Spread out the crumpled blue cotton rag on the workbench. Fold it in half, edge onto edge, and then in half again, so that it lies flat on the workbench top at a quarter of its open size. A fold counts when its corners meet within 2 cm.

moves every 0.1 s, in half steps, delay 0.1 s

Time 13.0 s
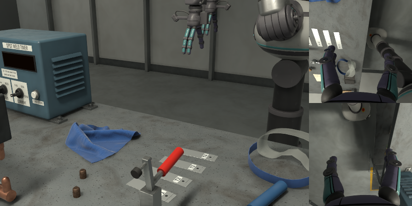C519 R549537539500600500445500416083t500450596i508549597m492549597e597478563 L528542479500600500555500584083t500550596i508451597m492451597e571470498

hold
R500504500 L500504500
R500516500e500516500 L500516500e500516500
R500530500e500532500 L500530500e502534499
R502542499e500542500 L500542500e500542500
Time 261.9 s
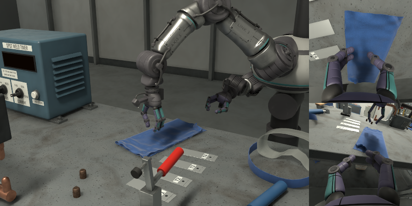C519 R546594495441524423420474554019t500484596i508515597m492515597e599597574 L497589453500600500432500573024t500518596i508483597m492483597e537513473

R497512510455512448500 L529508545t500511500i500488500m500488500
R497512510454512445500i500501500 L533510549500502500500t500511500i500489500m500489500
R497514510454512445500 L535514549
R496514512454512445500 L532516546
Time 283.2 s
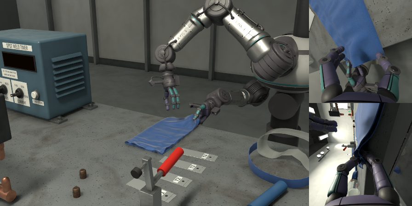C519 R532601492443514419499599517000t500496598i508503599m492503598e600602560 L512592498508590456476544586056t500534596i508466597m492467597e552518514

L503506531471538490500e506520521
L504516528469538497500e506528528
L505524530468538499500e509534531
L506526528467536502500e509538531
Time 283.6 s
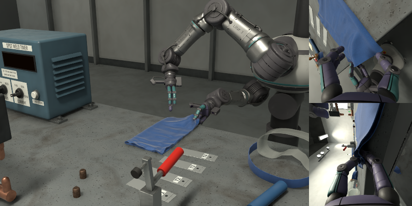C519 R532601492443514419499599517000t500496598i508503599m492503598e600602560 L513594504498579438500562579056t500534596i508466597m492467597e553521517

L505524524471530502500e506532523
L503518518479524501500e500524513
L502510510490514502500e500512506
hold
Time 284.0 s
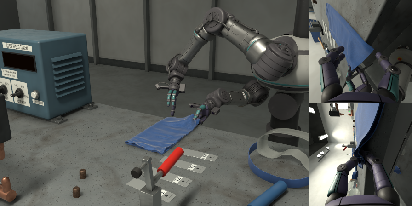C519 R532602492443514419499599517000t500496598i508503599m492503598e600602560 L513598508483565426514576564056t500534596i508466597m492467597e554528522

L502500499500500500500
hold
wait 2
L499516498t500497500i500503500m500503500e489510498
L500532496497500499500t500496500i500504500m500505500e476520494
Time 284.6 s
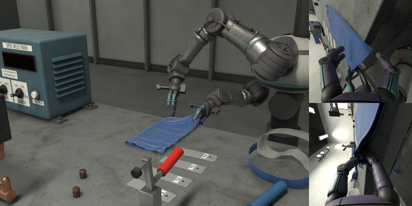C519 R532601492443514419499599517000t500496598i508503599m492503598e600602560 L514600508483565426514576563055t500533596i508467597m492467597e553530523

L500532489497500499500i500504500e475518490
L498522484t500497500i500505500m500505500e478508487
L496512478e482500487
L498506477t500498500e487496488
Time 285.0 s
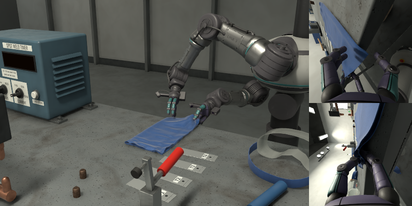C519 R532601492443514419499599517000t500496598i508503599m492503598e600602560 L513605505483564425515577563046t500530596i508472597m492473597e548532520

L499502485t500498500
Lt500498500
Lt500497500i500504500m500504500
Lt500499500i500501500m500501500
Lt500499500i500501500m500501500
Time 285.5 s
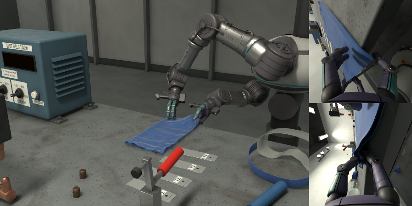C519 R532601492443514419499599517000t500496598i508503599m492503598e600602560 L513605503483564425515577563041t500527596i508475597m492475597e547532519

L500496496t500496500i500504500m500504500
L499494492t500495500i500505500m500505500
L500492494t500495500i500505500m500505500
L499492498t500494500i500505500m500505500
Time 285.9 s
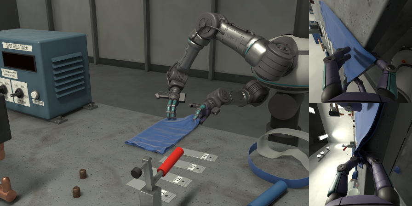C519 R532601492443514419499599517000t500496598i508503599m492503598e600602560 L513605502483564425515577563034t500523596i508478597m492478597e547531519

L501492502t500494500i500506500m500505500
L501492504t500494500i500506500m500506500e495494493
L501494504t500494500i500506500m500506500e492494490
L501494504t500494500i500506500m500506500e495496493
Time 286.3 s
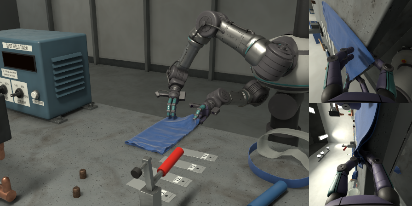C519 R532601492443514419499599517000t500496598i508503599m492503598e600602560 L513603502483564425515577563021t500517596i508484597m492484597e547529518

Lt500494500i500506500m500506500e499496496
L503496503t500494500i500506500m500506500
L501498504t500494500i500506500m500506500
L501498504t500494500i500506500m500506500
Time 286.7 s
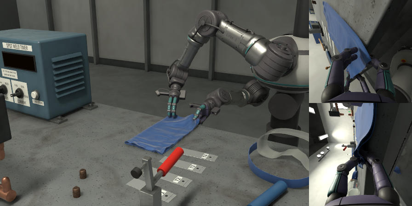C519 R532601492443514419499599517000t500496598i508503599m492503598e600602560 L513602503483564425515577563007t500510597i508491597m492491597e546529517

L501498504t500494500i500506500m500506500
L501498504t500494499i500506499m500506499
Lt500494499i500507499m500506499
L503500501t500493499i500507499m500507499
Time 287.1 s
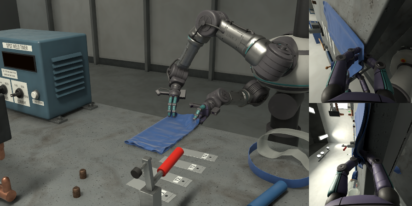C519 R532601492443514419499599517000t500496598i508503599m492503598e600602560 L513602504483564425515577563000t500505597i508496598m492496598e547529517

Lt500495497i500505498m500505498
Lt500488494i500510495m500510495
Lt500482490i500515493m500515493
Lt500481489i500515492m500515492
Lt500482490
hold
L499498503501500502500
hold
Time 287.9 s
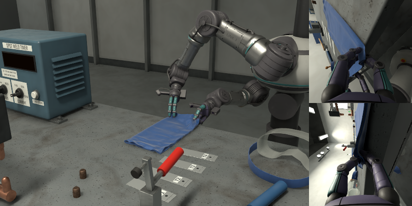C519 R532601492443514419499599517000t500496598i508503599m492503598e600602560 L514602504483564425515577563000t500504597i508497598m492497598e547529518

hold
R502496499502500499500 L499498498
R500484496506500500500 L498484494506498498500
R497468493512500498500 L496466489512494498500
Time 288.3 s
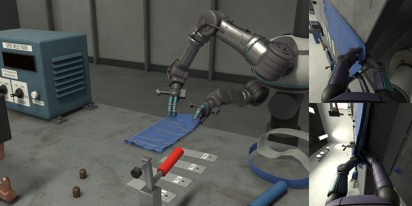C519 R532601492443514419500598517000t500496598i508503599m492503598e600602560 L513602504482564426514577563000t500504597i508497598m492497598e547528518

R497452491517500494500 L491450482516492496500
R497442491521500494500 L490440478519492495500
R498440488523500498500 L490438474524488495500
R500440487525498504500 L491438471524482495500e498446430
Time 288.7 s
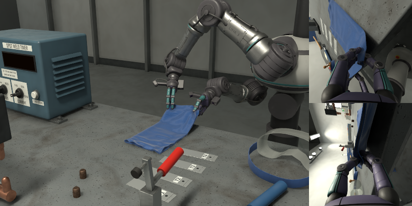C519 R531592490444526421503596529000t500496598i508503599m492503598e596599557 L512592501488573433513568572000t500504597i508497598m492497598e547518510

R501442487525494510500 L495442470522478496500e499456428
R502444489525490514500 L495444470522476496500
R504446488523490517500 L494444468523476498500
R503446486523490517500 L494446468523476498500
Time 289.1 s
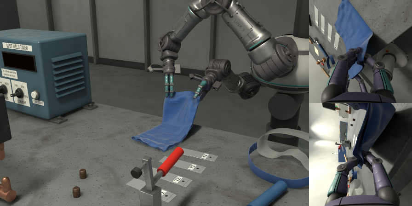C519 R531580488445537425495588546000t500496598i508503599m492503598e588592555 L510579495500584446502554584000t500504597i508497598m492497598e547508495

R503446486523490515500 L496448467522476496500
R504450488523490515500e467442504 L499448468522476496500
R505456490521488518500e469438514 L503454467519474499500
R507460489520488520500e475442514 L506460464515472501500
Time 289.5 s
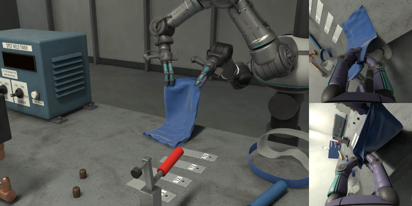C519 R532568485446543428481578560000t500496598i508503599m492503598e580580555 L510568488510592462487539591000t500504597i508497598m492497598e550503482

R507462491518486521500e482452509 L508464463515470501500
R509464490518486521500e484450508 L510466464514470503500
R509466490518486521500e486448509 L510466464514470503500
R507466491517486522500e488444509 L510466464515470501500m500514493
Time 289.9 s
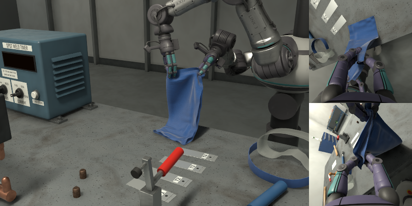C519 R533560483446545429464564568000t500496598i508503599m492503598e576569557 L511560480516596476467528590000t500504597i508497598m492497598e554500472

R507466491516486520500e491442510 L511466462515470501500e527490486
R509468490518486519500e494440507 L511468462513470501500e530484519
R510468492518486521500e498442505 L515468465512470504500e528484536
R508470493517486523500e500444504 L517470466512472504500e526486535
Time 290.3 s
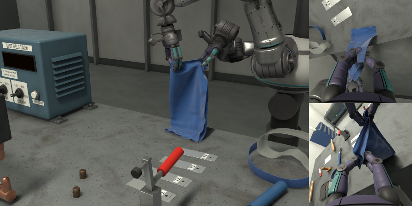C519 R535553480447547429448547571000t500496598i508503599m492503598e574556559 L514553472519598491446518583000t500504597i508497598m492497598e560497469

R510474492517486523500e503446503 L520474467510472505500e522490530
R510476492517484523500e505448502 L525476469508470505500e521492528
R508476493517484523500e507450502 L527476471508470505500e522494524
R509476495517486523500e509452501 L527478471508470505500e518494519
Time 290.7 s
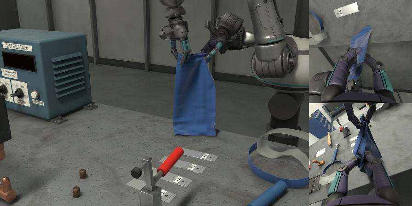C519 R537547478447547430432525569000t500496598i508503599m492503598e575541559 L519546464515599505427508568000t500504597i508497598m492497598e566495477

R508478493517486523500e510454498 L525480469508470504500e514496514
R508480493517486522500 L524480472508472504500e510498509
R507484495513490517500 L519484478506478504500e508500505
R506488498509494512500e506480500 L514490486503486503500e506500504
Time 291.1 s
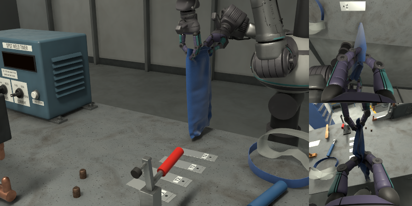C519 R538543477446547430423506564000t500496598i508503599m492503598e576535559 L524542459510599513415502552000t500504597i508497598m492497598e569494479

Re504484500 L506496493e501500502
L501498497
hold
hold
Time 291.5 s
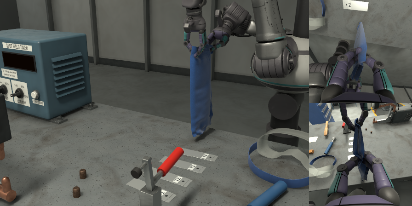C519 R539541476445547431421499562000t500496598i508503599m492503598e577532559 L526541457508598515412500547000t500504597i508497598m492497598e570494480

R503498501500500500500
hold
R501500502
hold
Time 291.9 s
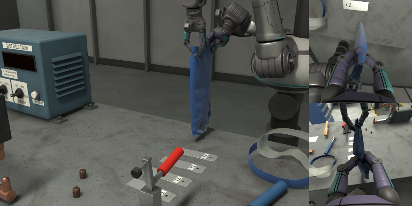C519 R539541476445547431421499561000t500496598i508503599m492503598e577532558 L526541457508599515412500547000t500504597i508497598m492497598e570494480

hold
hold
hold
hold
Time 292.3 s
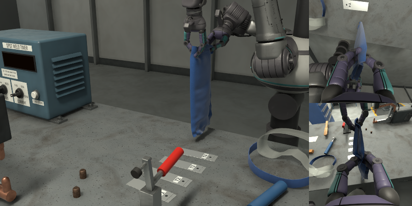C519 R539541476445547431421499561000t500496598i508503599m492503598e577532558 L526541457508599515412500547000t500504597i508497598m492497598e570494480

hold
hold
hold
hold
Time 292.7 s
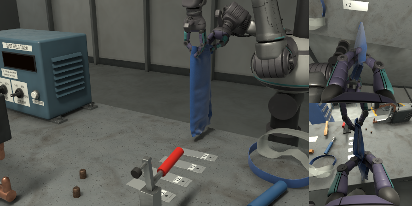C519 R539541476445547431421499561000t500496598i508503599m492503598e577532558 L526541457508599515412500547000t500504597i508497598m492497598e570494480

hold
hold
hold
R498506505 L494508502499500496500
R492516507498500501500 L489516504498500494500e474506512
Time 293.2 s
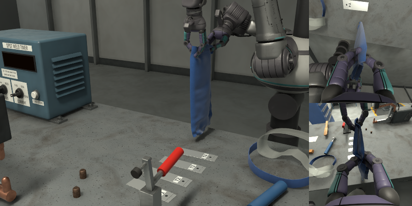C519 R539541476445547431421499561000t500496598i508503599m492503598e577532558 L526541457508599515412500547000t500504597i508497598m492497598e570494480

R485522510496500500500 L481522507495500493500e462512523
R479524512492502501500 L475526507494500489500e454518526
R472524510490504502500 L469524507494500489500e448524521
R467522510488506502500 L462522508494502489500e449524512
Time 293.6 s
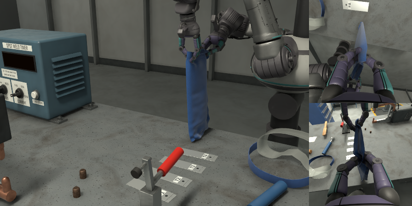C519 R535546478445545429421500562000t500496598i508503599m492503598e576535560 L522545458513598513412506546000t500504597i508497598m492497598e563496484

R464522513488506502500 L459524511494502489500
R463522516489506500500 L460526513495500491500
R465526520493508498500 L463526516495500493500
R469526520496510500500 L466526517498500494500
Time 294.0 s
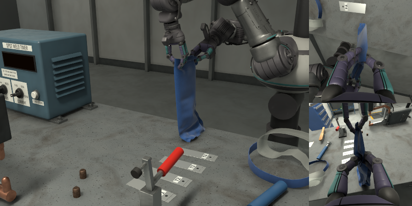C519 R528550480442538428424504565000t500496598i508503599m492503598e575541561 L514550461520597509413514546000t500504597i508497598m492497598e553501486

R477522517497508499500 L471524515499500496500
R483516513 L478518510
R493508509 L489510504499500498500
L496504501
